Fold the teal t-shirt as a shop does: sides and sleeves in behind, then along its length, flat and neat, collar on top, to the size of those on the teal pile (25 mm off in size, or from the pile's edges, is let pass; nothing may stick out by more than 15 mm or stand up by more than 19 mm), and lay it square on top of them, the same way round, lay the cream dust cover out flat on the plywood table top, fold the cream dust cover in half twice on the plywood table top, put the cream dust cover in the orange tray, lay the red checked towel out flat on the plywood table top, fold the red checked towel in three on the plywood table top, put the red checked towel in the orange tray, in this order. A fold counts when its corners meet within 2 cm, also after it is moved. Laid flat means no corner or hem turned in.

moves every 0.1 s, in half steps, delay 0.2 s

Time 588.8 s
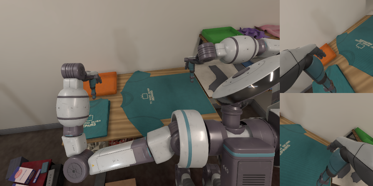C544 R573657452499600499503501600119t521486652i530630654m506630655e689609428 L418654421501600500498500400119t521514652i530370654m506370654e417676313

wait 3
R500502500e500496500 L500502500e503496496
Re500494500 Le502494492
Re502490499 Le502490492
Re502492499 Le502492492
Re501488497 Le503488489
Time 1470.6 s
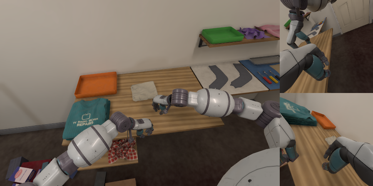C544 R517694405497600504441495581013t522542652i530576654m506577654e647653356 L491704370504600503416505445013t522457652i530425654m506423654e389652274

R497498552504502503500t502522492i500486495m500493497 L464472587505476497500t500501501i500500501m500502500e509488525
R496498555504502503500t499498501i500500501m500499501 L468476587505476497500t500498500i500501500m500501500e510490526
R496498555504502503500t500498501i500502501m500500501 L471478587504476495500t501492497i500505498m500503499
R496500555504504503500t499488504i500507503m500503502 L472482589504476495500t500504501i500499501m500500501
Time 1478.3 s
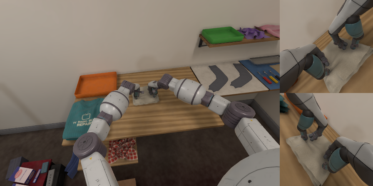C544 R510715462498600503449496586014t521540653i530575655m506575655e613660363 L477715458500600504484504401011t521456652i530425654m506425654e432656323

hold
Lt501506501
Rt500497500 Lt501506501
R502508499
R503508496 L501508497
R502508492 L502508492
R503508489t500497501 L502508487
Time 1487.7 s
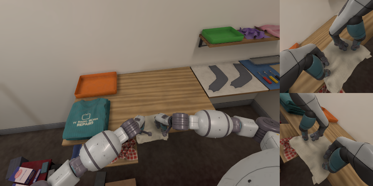C544 R518715382499600503449497586014t521540653i530575655m506575655e649676348 L485715380500600504484504401015t521460653i530424654m506425654e393663276

R501484497t500501500 L501484497t500500501
Rt500502499 L501490497t499497499
R500496500 L500496500t499496499
hold
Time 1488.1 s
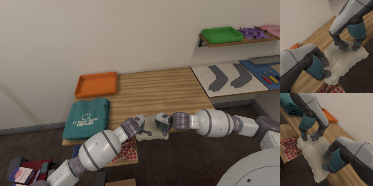C544 R519712382498600503449496586015t521539654i530575655m506575655e649675348 L485712380500600504484504401018t522462654i530424654m506425654e392662276

Rt500501500
hold
hold
hold
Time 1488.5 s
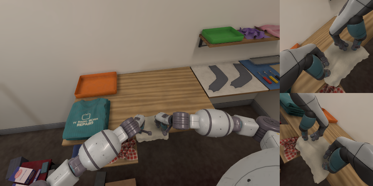C544 R519712382498600503449497586014t522541653i530575655m506575655e649675348 L485712380500600504484504401015t521460653i530424654m506425654e392662276

hold
hold
R502490499501500502500t500497500i500503500m500504500 L499488498502500499500t500504500i500496500m500496500
R501478497504500503500t500493500i500507500m500507500 L500476496504500500500t500507500i500493500m500492500
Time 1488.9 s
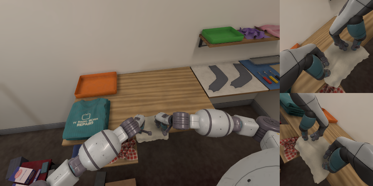C544 R519712382498600503449497586014t522541653i530575655m506575655e649675348 L485712380500600504484504401015t521460653i530424654m506425654e392662276

R503474494507500505500t500490500i500510500m500510500 L500472491509500500500t500510500i500490500m500490500
R503478489513500507500t500489500i500511500m500511500 L499478487514500497500t500511500i500489500m500489500
R505488484519502510500t500488500i500511500m500511500e523508485 L500488479520500495500t500512500i500489500m500489500
R505496476526504513500t500488500i500511500m500511500e524518477 L500496472528498496500t500512500i500489500m500489500
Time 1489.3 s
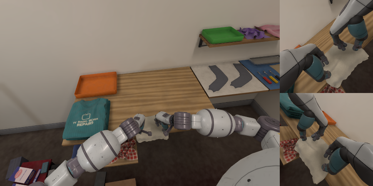C544 R519708381495600508450491586033t521531653i530585655m506585655e651674348 L485707379501600510484510402035t521469653i530414654m506414654e391661273

R507502468527506515500t500488500i500511500m500511500e527528471 L501502465532498496500t500512500i500489500m500489500
R509502463529506516500t500489500i500511500m500511500e525536467 L501504461531498494500t500511500i500489500m500489500
R508502461529504516500t500489500i500511500m500511500e523538467 L502504458531500494500t500511500i500489500m500489500
R507504459528504514500t500489500i500511500m500511500e520542466 L502506458532500496500t500511500i500489500m500489500
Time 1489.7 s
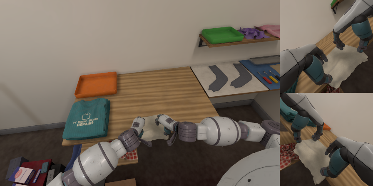C544 R520707376486595527455470584061t521517653i530599655m506599655e656679342 L485707373504595530486530406063t521484653i530400654m506400654e387664261

R508504461528506514500t500489500i500511500m500511500e517544465 L502506458532498496500t500510500i500490500m500490500
R507504459528506514500t500492500i500507500e513544465 L502504458531498494500
R507506459528506514500 L503504457531498494500
R508504461529504516500 L504504461534498495500
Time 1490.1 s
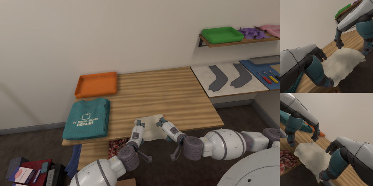C544 R521707369479586545462450577087t521504653i530612655m506612655e659688335 L486707366507586550488550414088t521496653i530388654m506388654e385669247

R506504467529504516500 L501508465532498496500e501524444
R506506469528506514500 L501508469532500496500e503520452
R503508473530506513500 L501510474532500496500
R502512476530504513500e504534466 L501512477532498496500
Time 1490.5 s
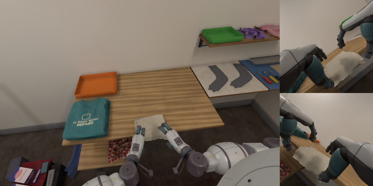C544 R523707363472573562470432567090t521503653i530613655m506613655e661697327 L486707359509573568490568428090t521497653i530387654m506387654e385673236

R504516479530502513500e505530468 L502516478532498496500
R504520479530502513500e503530469 L502520478532498496500
R503526480529504511500e499536466 L501526481534498495500
R501526481532504512500e494532469 L499528482534498495500
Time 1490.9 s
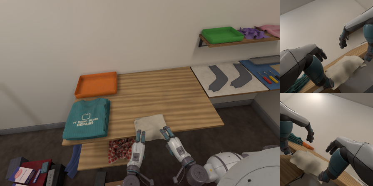C544 R523709359468556577478417551090t521503653i530613655m506613655e663703320 L487709355510556582493583445090t521497653i530387654m506387654e387680228

R502532483532504512500e492530473 L500534484532500496500
R502536483530502513500 L501536486532500496500
R501538486529502511500 L502538487532498496500
R502538487529504511500 L502538487532498496500
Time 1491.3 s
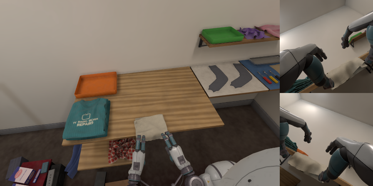C544 R524714355466535587487406532090t521503653i530613655m506613655e661709315 L487713352511535593496594465090t521497653i530387654m506387654e391688225

R501536490526504510500 L501536490529498498500
R500532491524502510500e479520496 L501530493526500497500
R501524493517502506500 L500524496520500498500
R500516496512502505500 L501518497512500498500
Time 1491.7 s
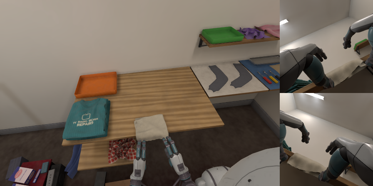C544 R524720353466515593495401514090t521502653i530613655m506613655e658715311 L487719349511515598498599485090t521497653i530387654m506387654e397698225

R499508498 L501508497506498499500
R500504500503500501500
hold
hold
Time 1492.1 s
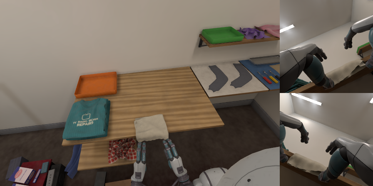C544 R524722353466509594497400508090t521503653i530613655m506613655e656716311 L487721349511508599499600492090t521497653i530387654m506387654e399701226

L498502501
hold
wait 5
R500502504500498500500 L500502504
R500504512500496500500 L501504511
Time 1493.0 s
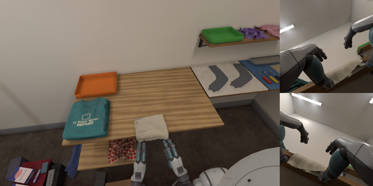C544 R524722353466509594497400508090t521502653i530613655m506613655e656716311 L487722349511509599499600491090t521497653i530387654m506387654e399701226

R499506519503494501500 L501508518503500501500
R499508523503492501500 L501510522504500500500
R500508528503490501500 L500512528504500500500
R498508533504488503500 L500510532504500500500
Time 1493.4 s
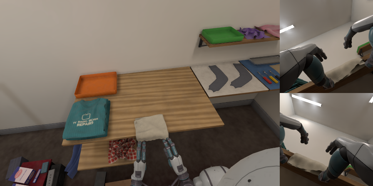C544 R524723356463507592497400507090t521502653i530613655m506613655e657714313 L487723352511507599499600493090t521497653i530387654m506387654e401703228

R499506535504488503500 L501508534504500500500
R496506534503488501500e504478523 L501506534504500500500e511512528
R496502534503492501500e501480522 L498504533
R496502534e495488516 L498502533
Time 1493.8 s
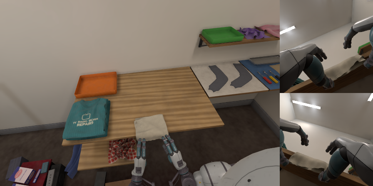C544 R523724362455504589498400504090t521502653i530613655m506613655e658711316 L487725359511504599499600496090t521497653i530387654m506387654e403706232

R496500534e495494512 L498502533
R496500534e495494512 L498500533
R496500534 L497500536
R496500534 L499500535
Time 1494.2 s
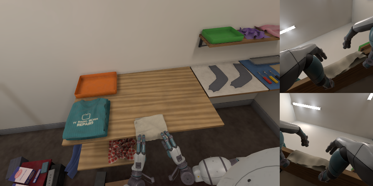C544 R522724369454503589498400503090t521502653i530613655m506613655e657709319 L487725366511503599499600497090t521497653i530387654m506387654e405708237

R496500534 L499500535
R496500534 L496500534
R497500531 L497498531
R497500527 L497500527
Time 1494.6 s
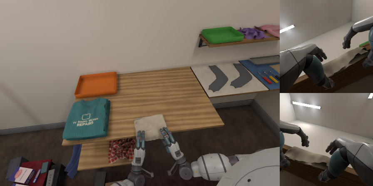C544 R522724377454503589499400503090t521502653i530613655m506613655e655708321 L486725373511503599499600497090t521497653i530387654m506387654e407709241

R497500520 L497500520
R499500514 L499500514
R499500507 L499498507
L499500503
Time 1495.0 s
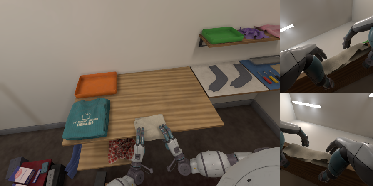C544 R521724381454503589499400503090t521502653i530613655m506613655e654708322 L486725377511503599499600497090t521497653i530387654m506387654e408710244

hold
hold
R500498500 L500498500
R500494500e501492506
R500490500 L499494498
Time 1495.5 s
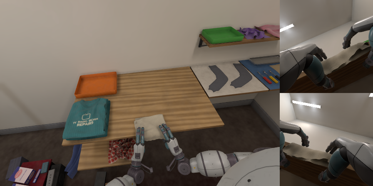C544 R521724381454504589499400503090t521502653i530613655m506613655e654708322 L486725378511503599499600497090t521497653i530387654m506387654e408710244

R499488498 L500494496499502498500
R500488496 L500492496
R501488493 L502492495
R501490490 L502492492
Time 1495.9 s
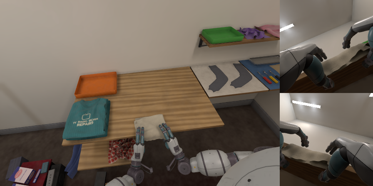C544 R521721381454504589499400503090t521502653i530613655m506613655e655706323 L486724377512504599500600496090t521497653i530387654m506387654e407709243

R500494488 L502494487
R501494486 L501494486
R502494483 L502494483
R502494483 L502494483
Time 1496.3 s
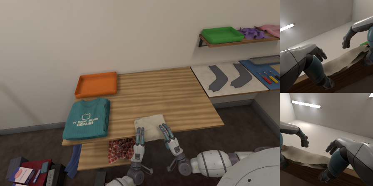C544 R521720379454504589498400503090t521502653i530613655m506613655e656706323 L486722375512504599500600496090t521497653i530387654m506387654e406708242

R502494483 L502494483
R501494486 L501492486
R501494486 L501490486
R501492486 L501488486
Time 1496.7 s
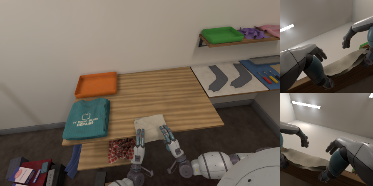C544 R521719375454504589498400503090t521502653i530613655m506613655e657707321 L487721372512504599500600496090t521497653i530387654m506387654e405707239

R501492486 L501490486
R503490489e505494504 L500488488
R502490492 L501486490
R501488493 L502486495
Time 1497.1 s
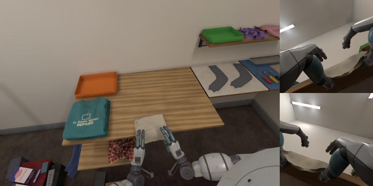C544 R522717373454504589498400503090t521502653i530613655m506613655e658706321 L487718369512504599500600496090t521497653i530387654m506387654e404706238

R499488494 L500486496
R500488496 L500486496
R501488497 L501486497
R500490500 L502490499
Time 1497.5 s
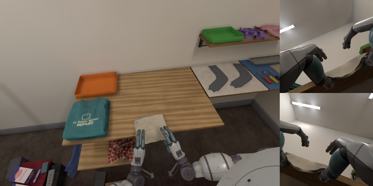C544 R522715371454504589498400503090t521502653i530613655m506613655e658706321 L487716368512504599500600496090t521497653i530387654m506387654e403705237

R500494500 L500492500
hold
hold
R500500500
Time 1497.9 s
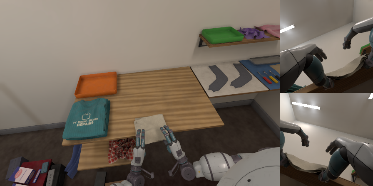C544 R522713371454504589498400503090t521502653i530613655m506613655e659705321 L487714367512504599500600496090t521497653i530387654m506387654e402704236

hold
Rt500502500i500499500m500498500 Lt501499500i500503500m500502500
Rt500505500i500496500m500495500 L500502500t501496500i500506500m500505500
R500502500 Lm500505500
R500504500t500505500i500496500m500495500 L500504500t500496500i500506500m500505500e501498506
R500506500t500504500i500496500m500495500 L500504500t500496500i500506500m500505500
Rt500504500i500496500m500495500 Lt500496500i500506500m500505500
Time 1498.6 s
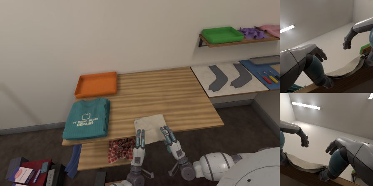C544 R522713371454504589498400503082t521507653i530610655m506609655e659705321 L487714367512504599500600496082t522494653i530392654m506391654e402704237

R500504500t500504500i500496500m500495500 L500504500t500496500i500505500m500505500
R500504500t500504500i500496500m500495500 L500504500t500496500i500505500m500505500
Rt500504500i500496500m500495500 L500504500t500496500i500505500m500505500
R500504500t500504500i500496500m500495500 L500504500t500496500i500505500m500505500
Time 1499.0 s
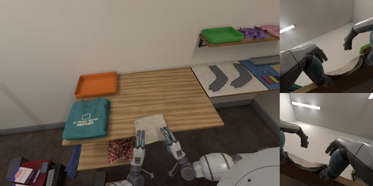C544 R522714371454504589498400503072t521511653i530605655m506603655e659706321 L487715367512504599500600496071t522489653i530399654m506397654e403704237

R500504500t500504500i500495500m500495500 Lt500496500i500505500m500505500
R500504500t500504500i500495500m500495500 L500504500t500496500i500505500m500505500
R500504500t500504500i500495500m500495500 Lt500496500i500505500m500505500
R500504500t500504500i500495500m500495500 L500504500t500495500i500504500m500505500
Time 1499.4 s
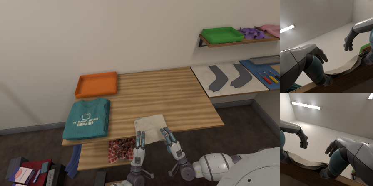C544 R522715371454504589498400503062t521516653i530599655m506597655e658706321 L487716367512504599500600496060t522485653i530406654m506403654e403705237

R500504500t500504500i500495500m500495500 L500504500t500495500i500504500m500505500
R500504500t500504500i500494500m500495500 L500504500t500495500i500504500m500505500
R500504500t500504500i500494500m500495500 L500504500t500495500i500504500m500505500
R500504500t500504500i500494500m500495500 Lt500495500i500504500m500505500
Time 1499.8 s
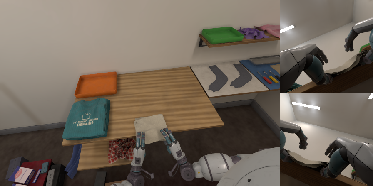C544 R522716371454504589498400503051t521520653i530593655m506590655e658706321 L487716367512504599500600496049t522480653i530411654m506410654e403705237

R500504500t500505500i500494500m500495500 L500502500t500495500i500504500m500505500
R500504500t500505500i500494500m500495500 L500502500t500495500i500504500m500505500
R500504500t500505500i500494500m500495500 L500504500t499495500i500504500m500505500
R500504500t500505500i500494500m500495500 L500504500t499495500i500504500m500505500
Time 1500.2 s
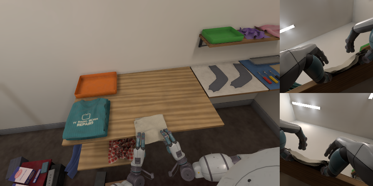C544 R522717371454504589498400503039t522525653i530586655m506584655e658707321 L487717367512504599500600496038t522474653i530416654m506416654e403705237

R500504500t500505500i500494500m500495500 L500504500t500495500i500504500m500505500
R500504500t500505500i500494500m500495500 Lt500494500i500504500m500505500
R500504500t500505500i500494500m500495500 L500504500t500494500i500504500m500505500
R500504500t500506500i500494500m500495500 Lt500494500i500505500m500505500
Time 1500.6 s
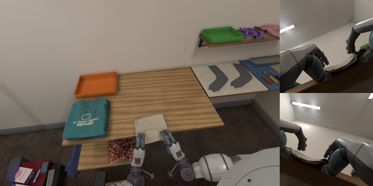C544 R522718371454504589498400503027t522531653i530578655m506578655e658707320 L487718367512504599500600496027t521468654i530421654m506422654e403705237

R500504500t500506500i500493500m500495500 L500504500t500494500i500505500m500505500
R500504500t500506500i500493500m500494500 L500504500t500494500i500505500m500505500
Rt500506500i500493500m500494500 Lt500494500i500505500m500505500
R500502500t500507500i500492499m500494500 L500502500t500494500i500505500m500505500
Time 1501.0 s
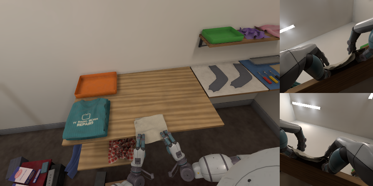C544 R522718371454504589498400503014t522537654i530571655m506572655e658707320 L487718367512504599500600496013t522461654i530427655m506428654e404706237

Rt500503499m500494499 Lt500494500i500505500m500505500
Ri500495498m500493499 Lt500494500i500505500m500505500
Rt501513497i499490497m500496498 Lt500493500i500506500m500505500
Rt503529492i499482493m501493496 Lt500492499i500506499m500506499
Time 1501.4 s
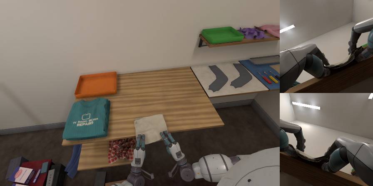C544 R522719371454504589498400503011t521535655i530568656m506566655e658707320 L487719367512504599500600496002t522455654i530432655m506434655e404706237

Rt505542485i498473488m501489493 Lt501488497i500507498m500505498
Rt505538483i498475487m501489493 Lt502472490i499517493m501511495
Lt504459482i498525488m502515492
Lt505455479i498528487m502517491
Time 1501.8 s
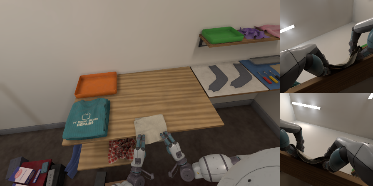C544 R522718371454503589498400503000t521545653i531563655m506564654e657707320 L487719367512504599500600496000t521455655i530435656m505435656e404706237

Ri497474487m501488493 Lt505456479
Rt505536483
Ri497473487
hold
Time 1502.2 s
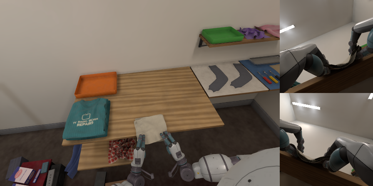C544 R522718371454503589499400503000t521546653i531564655m507564654e657707320 L487719367512504599500600496000t522455655i530436655m512435656e404706237

hold
Rm500487494
R500498500497500499500 L500498500
R500492500496500497500t505537483 L500490500497500499500
R501484502494500497500i497473487m500487493 L501482502494500501500
R499474503490500494500e514480508 L500472504489500501500
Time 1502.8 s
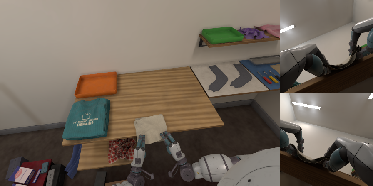C544 R522718371454505589498400504000t521545653i531563655m507564654e658707320 L487718367512504599500600496000t522455655i530436655m512435656e403705237

R498466505487500493500t505538483e519474513 L500464504488498502500
R499458507487500493500i497472486m501489494 L498458505485498502500
R500458509484500493500 L498458508483500503500
R500458512483500491500m501489494 L499458510480500502500
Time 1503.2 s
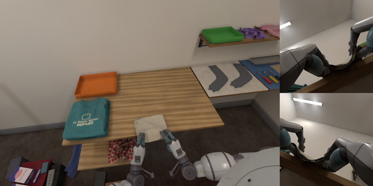C544 R522712372454514588494401512000t521545653i531563655m506562654e661703322 L487712368510513599499599487000t522454655i530436655m512435656e400702236

R498460513481500490500 L500460512480500502500
R499462514481500490500 L501462513480500502500e479468507
R498462517482500492500 L498464517479500503500
R497466520482500489500e507468521 L497464520479500503500
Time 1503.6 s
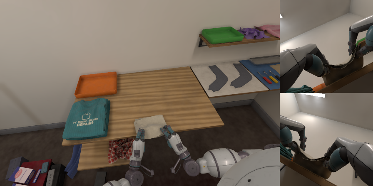C544 R522704375456528585487404525000t521545653i531563655m504561653e664698324 L487705371510527596498596474000t522454655i530436655m512435656e396696236

R498466522482500489500e505464525 L498466522479500503500
R499466523481502490500e503464526 L497466523479500503500
R498468524481502490500 L498466524479502503500
R496466525481500490500 L498468524480500502500
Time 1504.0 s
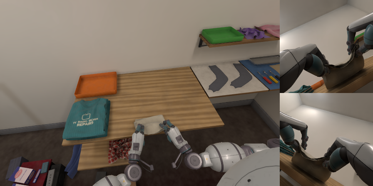C544 R521698379458541581481409537000t521545653i531563655m504561653e666691328 L486698375509541591496591459000t522454655i530436655m512435656e393690240

R497468527481500490500 L499468526480500502500
R499468526481502490500 L499468526479500503500
R497468527482502489500 L497468527479500503500
R497468527482500489500e494454531 L497468527479500503500
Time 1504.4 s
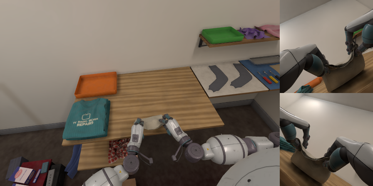C544 R521692384462555575475416549000t521545653i531563655m504561653e665684333 L486692380509554584494584447000t522454655i530436655m512435656e391683246

R496468530482500492500e494450531 L496468530479500503500
R497468531482502492500 L496468530480500502500
R498470533483502491500 L497470531480500502500
R497472536483500491500 L496472534481500504500
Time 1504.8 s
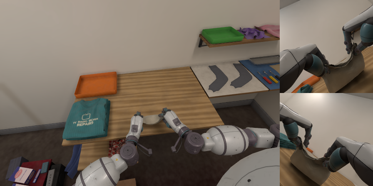C544 R520686390466566567471425559000t521545653i531563655m504561653e663676339 L485686386508565575493576435000t522454655i530436655m512435656e389675254

R498470538483500491500 L497470536481500504500e496456546
R496472537483502491500 L496472537480500502500i498527486e499454547
R496470537483502491500 L496470537480500502500
R496470537482502492500e487450526 L496470537480500502500
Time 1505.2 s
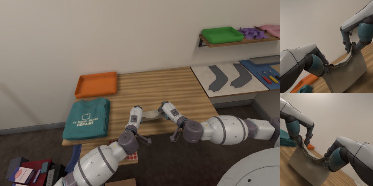C544 R519681397471575559467434567000t521545653i531563655m504560653e661667344 L485681393507575566492566426000t522454655i530436655m512435656e389667264

R497470536482500492500 L497468536483500503500
R498470533483500491500 L496468534483500503500
R497468531483502491500 L497468531480500502500
R496466530483502491500 L496466530480500502500
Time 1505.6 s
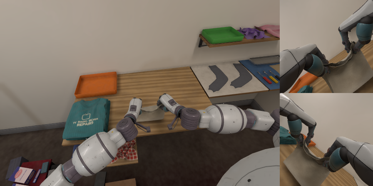C544 R518675403476583549463445575000t521545653i531563655m504560653e658658349 L484675400506583556491556418000t522454655i531436655m512434657e390660273

R498464529483500491500 L497464527480500502500
R499464526483500491500e485452518 L497462523481500504500
R498462522484500493500 L498460522483500503500
R498464517485500494500 L498464517485500502500e511458533
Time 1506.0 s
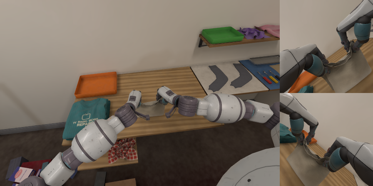C544 R518669408481590539461456581000t521545653i531563655m504560653e654650353 L484669405505590544490544411000t522454655i531436655m512434657e392652281

R501472513488500495500 L498470513488500502500
R501478511493500495500 L497476511490500503500
R501488506495500496500 L497488506494500501500
L497494504i497527487
